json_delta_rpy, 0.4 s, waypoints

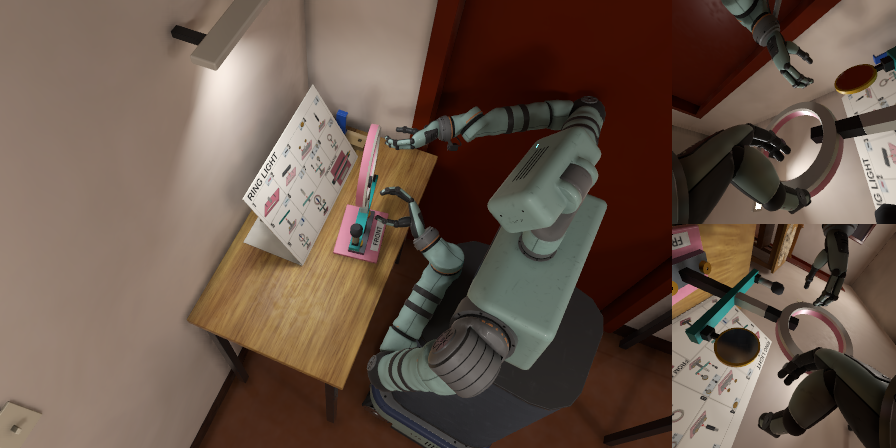R 437 -269 279, 95 4 -32, 5 96 26, 47, tips 12 10 104, 20 69 105, 6 69 105. L 357 -51 297, 96 27 -3, -23 76 -61, 48, tips 13 -9 104, 20 -69 106, 6 -69 105. Base. Camera 121 570 1364, 25 -42 -87, -86 -52 1

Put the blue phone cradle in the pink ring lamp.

{"right": {"position": {"x": 67.0, "y": -45.8, "z": -21.2}, "rotation": {"roll": 8.9, "pitch": 20.5, "yaw": -16.3}, "thumb": {"thumb_x": 0.0, "thumb_y": -0.1, "thumb_z": 0.0}, "index": {"index_x": -0.1, "index_y": 0.4, "index_z": -0.1}, "middle": {"middle_x": 0.0, "middle_y": 0.1, "middle_z": 0.0}}, "left": {"position": {"x": 0.4, "y": 0.1, "z": -0.2}, "thumb": {"thumb_x": 0.2, "thumb_y": -0.2, "thumb_z": -0.1}, "index": {"index_x": 0.0, "index_y": -0.2, "index_z": 0.0}, "middle": {"middle_x": 0.0, "middle_y": -0.1, "middle_z": 0.0}}, "base": {"forward": -0.2, "left": 0.1, "turn_left": 0.0}}
